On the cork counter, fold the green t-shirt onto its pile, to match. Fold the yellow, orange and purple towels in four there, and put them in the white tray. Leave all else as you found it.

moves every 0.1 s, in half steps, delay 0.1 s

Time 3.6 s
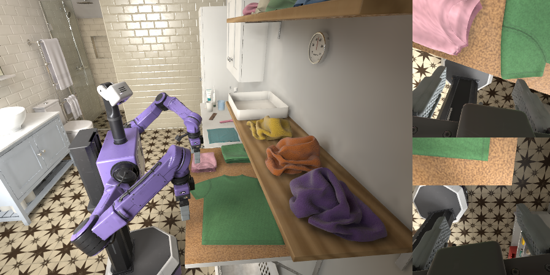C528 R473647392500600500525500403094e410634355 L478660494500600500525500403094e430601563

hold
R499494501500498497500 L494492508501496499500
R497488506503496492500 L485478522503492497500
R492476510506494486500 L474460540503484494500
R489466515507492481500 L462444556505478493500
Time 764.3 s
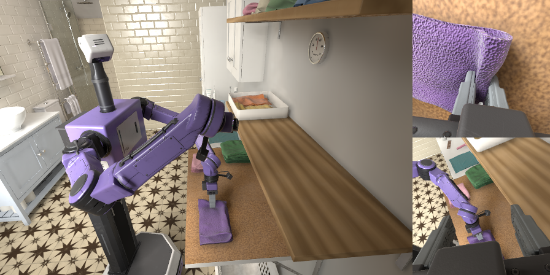C528 R509568398521550584597500476080e428588349 L500692437501597475496525597018e468624527

L500500497501500501493
L500486492
L502468485500502500500
L503446476500502500494
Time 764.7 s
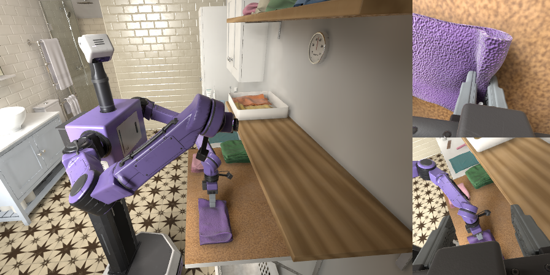C528 R509568398521550584597500475080e428588349 L500691437500597476496524597015e468623527

L504430472
L504424472500500500504
L506422473
L501424472500498500504
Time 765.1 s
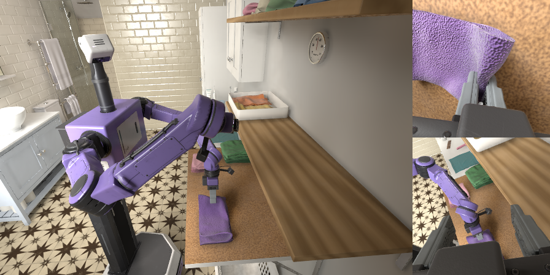C528 R509568398521550584597500475080e428588349 L501678432500597476497524597013e470616523

L500424470
L499426469
L499424469500498500500
L497424470500496500500
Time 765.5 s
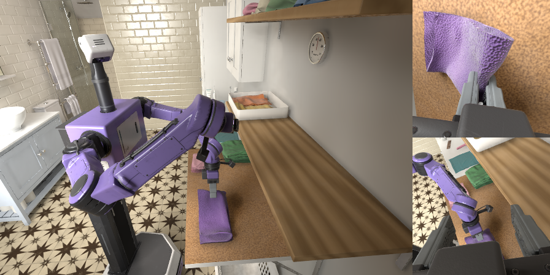C528 R509568398521550584597500475080e428588349 L501666427501597476497524597012e471611519

L496424469
L495424470500496500500
L496424477499494501500
L490424492497490500500
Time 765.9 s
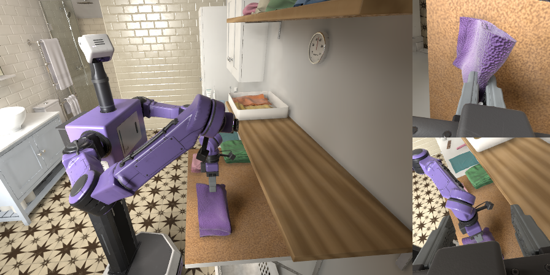C528 R509568398521550584597500475080e428588349 L500652421501597476494524597012e471603514

L488422508494486500500
L488422516493486498500
L486420518494486500500
L486422518494486500500e504474523
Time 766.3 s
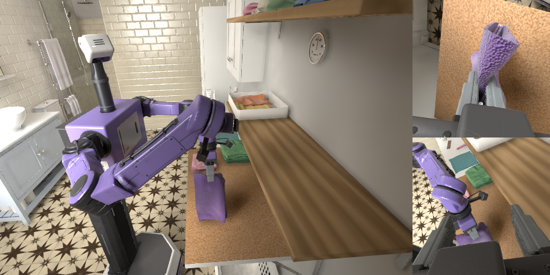C528 R509568398521550584597500476080e428588349 L498637423504596473486527595012e472596517

L485422516494484500500
L489426521493482498500
L491430529493480498500
L495436542494476497500
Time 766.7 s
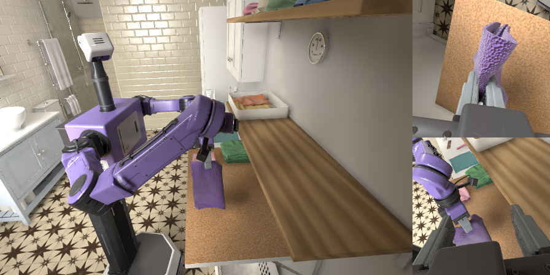C528 R509568398521550584597500476080e428587349 L496625425508595470478531593012e472592521

L496442549493472495500
L497444554493470495500
L497446554493470495500
L499442555493470495500
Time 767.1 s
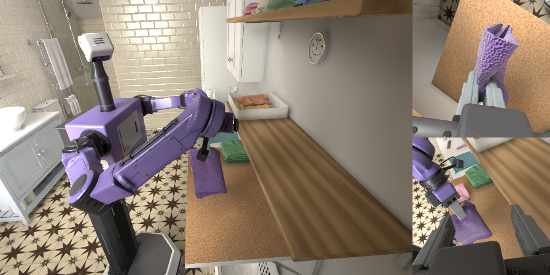C528 R509568398521550584597500476080e428587349 L496613435517593468462536585012e473587532

L497444554493470495500
L499444555493470495500
L499454547494476497500
L499472528497484497500
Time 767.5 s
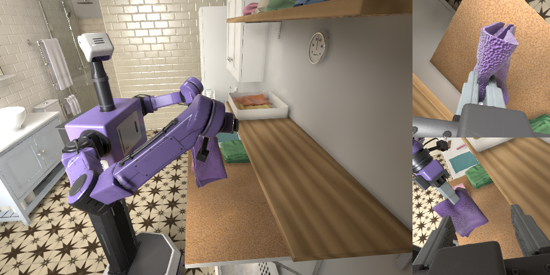C528 R509568398521550584597500476080e428587349 L495604444524591467450541576012e472585539

hold
hold
hold
L500500500
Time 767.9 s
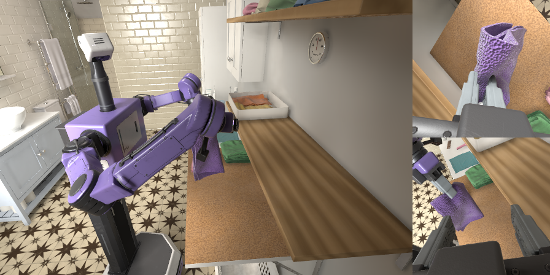C528 R509568398521550584597500475080e428587349 L495602446527591468447542574012e471583541

hold
L498492510499496501500
L499474525496486498500
L498456542494478497500
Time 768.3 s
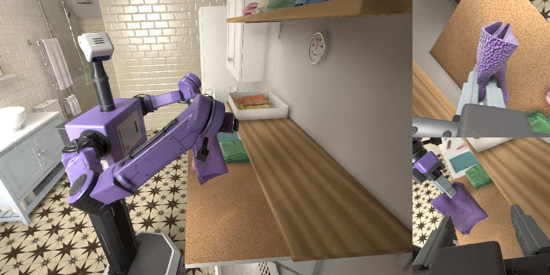C528 R509568398521550584597500475080e428587349 L495601448528591468445542572012e471582542

L497446554495472494500
L498442558493470495500
L498442558493470495500
L497442556493470495500
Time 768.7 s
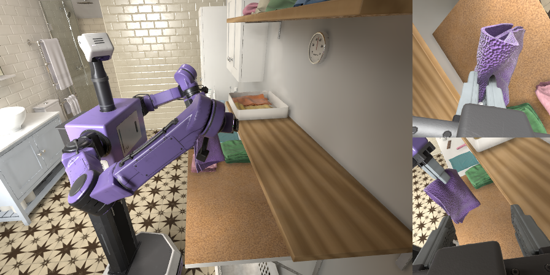C528 R509568398521550584597500476080e428587349 L495591457536588470435547559012e468578550

L497444556495470494500
L497444556495470494504
L500444557493472493500
L503446560495472491500
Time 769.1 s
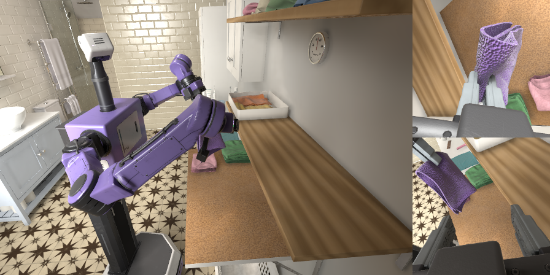C528 R509568398521550584597500476080e428587349 L494582466543586473428551547011e465574555

L505448563495476488500
L508448566495476486500
L509450567495478486500
L511450569497478484500
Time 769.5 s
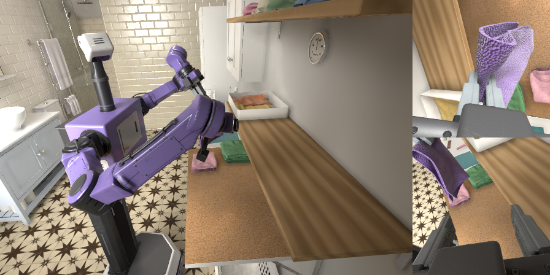C528 R509568398521550584597500476080e428587349 L495572479555581478426559532011e459569563

L511450569497478484500
L511448569497478484500
L509448567497478484500
L509448567497478484500
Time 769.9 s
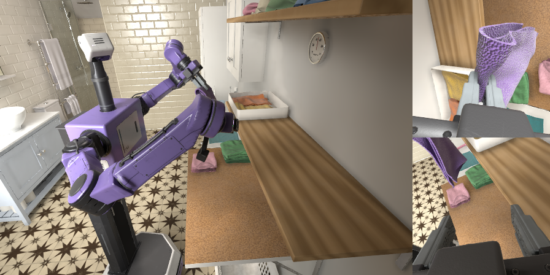C528 R509568398521550584597500476080e428587349 L497564490563576483428566522011e455567569

L508450568497478484500
L508450568497478484500
L508450568497480484500
L511448569497480484504
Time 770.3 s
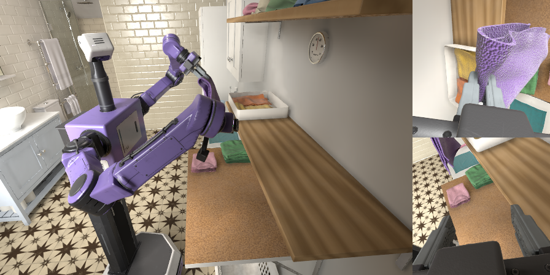C528 R509568398521550584597500476080e428587349 L499554503573568491433574510011e447565576

L513450569497480484500
L521450565497480481500
L535454560498484480500
L545458556498486477500e494516511
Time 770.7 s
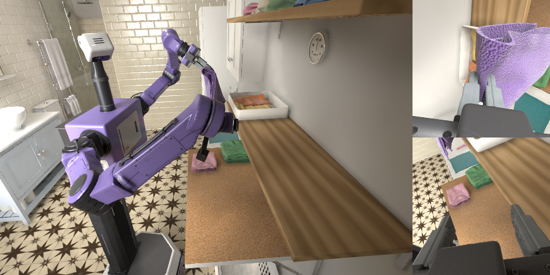C528 R509568398521550584597500476080e428587349 L501546514579561498439579502010e443564579

L552460555500488476500
L552462552500490476500
L544466543501492480500
L532476533501494486500
